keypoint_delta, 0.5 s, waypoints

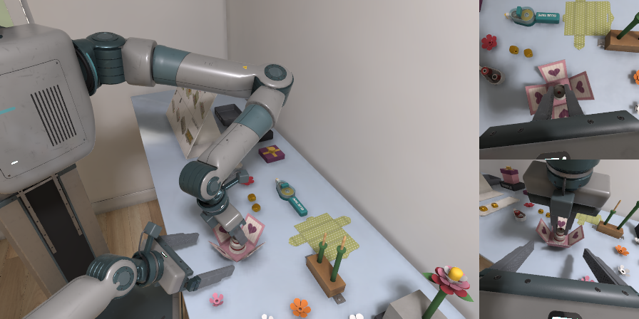R -81 629 481, 61 53 59, 69 0 -72, 128. L -11 642 548, 29 93 22, 60 0 -80, 27. Base. Camera 688, -1 58 82, 100 1 0

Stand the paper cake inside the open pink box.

R500500500 L501508502508502482489502510 B500500500
